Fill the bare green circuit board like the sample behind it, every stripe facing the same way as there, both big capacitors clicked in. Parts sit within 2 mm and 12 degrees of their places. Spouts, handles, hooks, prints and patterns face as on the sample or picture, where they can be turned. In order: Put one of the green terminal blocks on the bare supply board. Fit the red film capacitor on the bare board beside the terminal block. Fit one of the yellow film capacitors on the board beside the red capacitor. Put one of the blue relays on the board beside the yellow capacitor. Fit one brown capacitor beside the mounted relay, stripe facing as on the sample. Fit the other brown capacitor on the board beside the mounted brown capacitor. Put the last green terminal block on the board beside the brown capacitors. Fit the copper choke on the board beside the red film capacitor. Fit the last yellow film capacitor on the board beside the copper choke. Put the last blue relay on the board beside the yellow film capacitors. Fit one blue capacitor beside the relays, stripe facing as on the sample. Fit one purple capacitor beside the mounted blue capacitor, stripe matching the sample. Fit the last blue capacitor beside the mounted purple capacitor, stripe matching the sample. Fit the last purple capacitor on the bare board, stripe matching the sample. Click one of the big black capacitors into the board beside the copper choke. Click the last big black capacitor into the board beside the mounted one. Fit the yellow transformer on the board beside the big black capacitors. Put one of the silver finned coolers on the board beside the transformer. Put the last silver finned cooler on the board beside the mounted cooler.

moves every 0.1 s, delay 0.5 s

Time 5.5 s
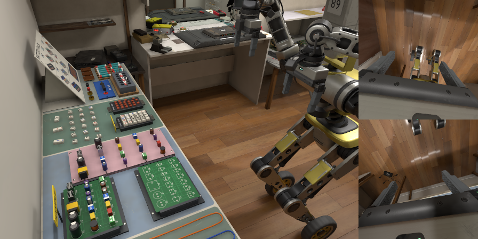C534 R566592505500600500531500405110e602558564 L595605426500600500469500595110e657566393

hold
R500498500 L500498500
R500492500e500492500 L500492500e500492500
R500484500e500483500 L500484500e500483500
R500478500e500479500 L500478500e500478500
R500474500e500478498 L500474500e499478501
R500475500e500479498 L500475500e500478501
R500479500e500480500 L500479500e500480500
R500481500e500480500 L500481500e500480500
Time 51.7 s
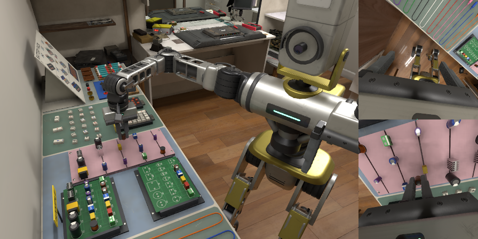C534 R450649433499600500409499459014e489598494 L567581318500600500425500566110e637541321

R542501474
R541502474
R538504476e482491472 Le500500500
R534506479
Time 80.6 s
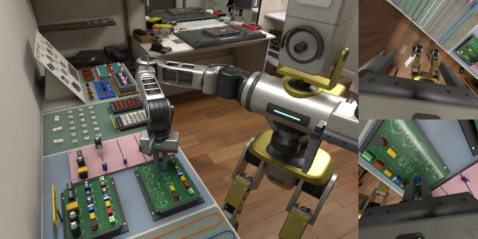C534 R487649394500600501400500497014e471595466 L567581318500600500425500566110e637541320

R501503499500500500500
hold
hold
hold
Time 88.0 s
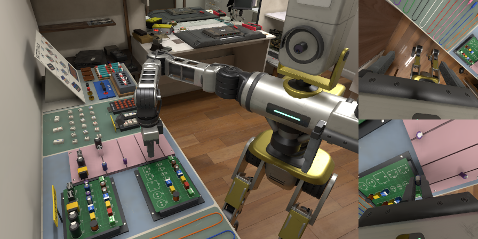C534 R477648410500600500466500594014e479596482 L567581318500600500425500566110e637541320

R511502482500452499500
R510504486499459500500
R507505489499468500500
R504505494500482500500
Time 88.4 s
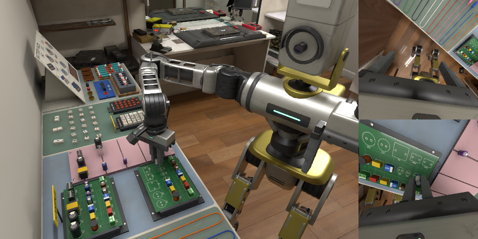C534 R483648400500600500410500544014e473595471 L567581318500600500425500566110e637542320

R502505498500494500500
hold
R500502500
hold
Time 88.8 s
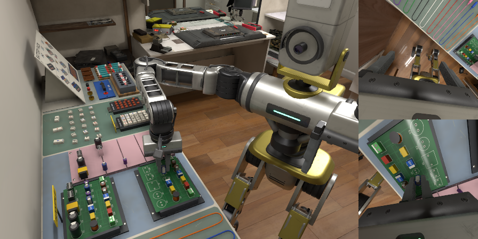C534 R488649392500600500403500475014e470595462 L567581318500600500425500566110e637542320

hold
hold
R500501500
R500503500
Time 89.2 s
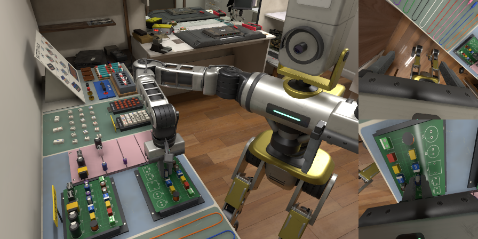C534 R490651391500600500409500459014e470595460 L567581318500600500425500566110e637542320

R500506500
R500508500
R500505500
hold
hold
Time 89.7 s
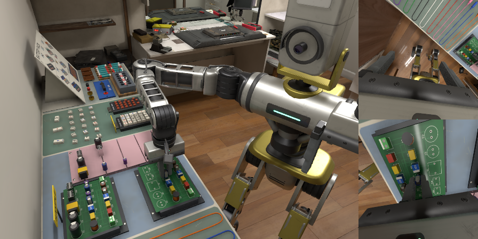C534 R490651391500600500409500459014e470596460 L567581318500600500425500566110e637542320

R500501500500500500510
R500501500500500500509
hold
hold
R499494501
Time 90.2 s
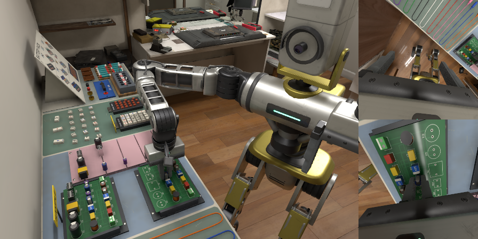C534 R490654391500600500409500459014e470596460 L567581318500600500425500566110e637542320

R499483503
R497479514
R493483531
R490490543
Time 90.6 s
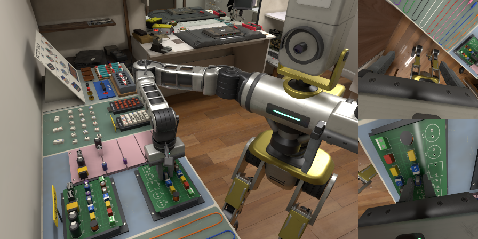C534 R490654391500600500409500459023e470597460 L567581318500600500425500566110e637542320

R489496547
R489500547
R489503547
R488504547
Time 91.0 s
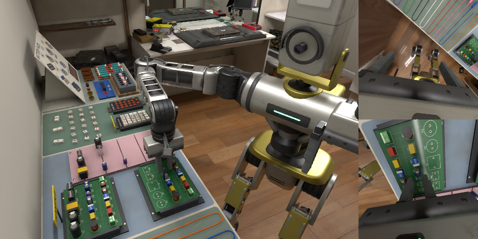C534 R488647395500600500409500459023e470595463 L567581318500600500425500566110e637542320

R488505547e540508539 Le499500500
R489506545
R490507542
R492508534
